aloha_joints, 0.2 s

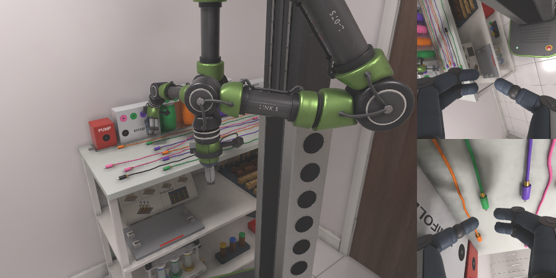R joints 63 -5 90 6 -45 -164, 310 -570 55, 26 11 -96, -24 97 4, 21, tips 0 -20 130, 12 18 131, -12 18 131. L joints -21 -42 140 0 -100 -79, 171 91 208, -14 -62 -77, 11 76 -64, 21, tips 0 20 130, 12 -18 131, -12 -18 131. Torso joints 816. Base. Camera 322 772 591, -20 -89 -40, -97 24 -4
[-0.369, -0.734, 2.446, 0.001, -1.747, -1.373, 0.17, 0.000, 0.020, 0.130, 0.012, -0.018, 0.131, -0.012, -0.018, 0.131, 1.100, -0.093, 1.574, 0.102, -0.781, -2.857, 0.16, 0.000, -0.020, 0.130, 0.012, 0.018, 0.131, -0.012, 0.018, 0.131, 0.816, 0.000, 0.000, 0.000]

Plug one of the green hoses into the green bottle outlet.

[-0.369, -0.734, 2.446, 0.001, -1.748, -1.372, 0.17, 0.000, 0.020, 0.130, 0.012, -0.018, 0.131, -0.012, -0.018, 0.131, 1.100, -0.092, 1.564, 0.101, -0.766, -2.859, 0.17, 0.000, -0.020, 0.130, 0.012, 0.019, 0.131, -0.012, 0.019, 0.131, 0.816, 0.000, 0.000, 0.000]
